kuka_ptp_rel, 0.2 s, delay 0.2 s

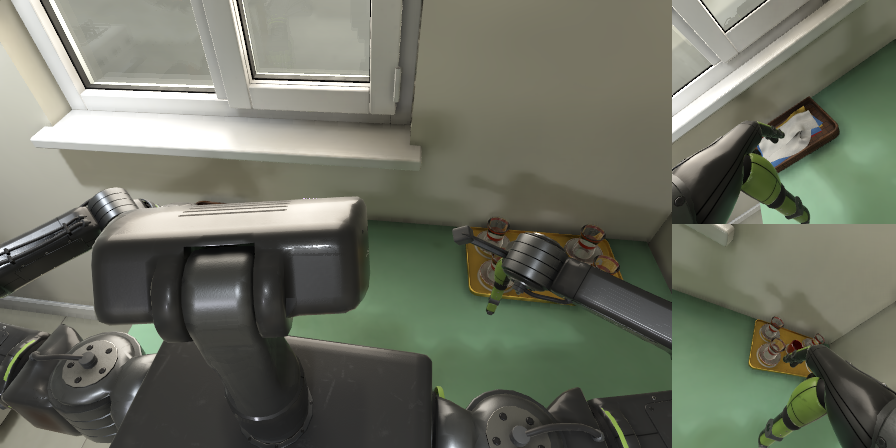R joints 92 78 -88 140 -123 85 -94, 388 -290 179, 2 7 -100, 93 -38 -1, 96, tips 15 -12 123, 24 105 124, 6 106 125, -10 40 66, -21 39 59. L joints 86 89 -83 129 71 -58 45, 409 317 180, 2 -12 -99, -100 5 -2, 96, tips 15 13 123, 24 -106 124, 7 -106 125, -10 -40 66, -21 -39 60. Torso joints 381. Base. Camera -108 -97 819, 68 16 -71, 17 -98 -5

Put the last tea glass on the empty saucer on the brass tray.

END
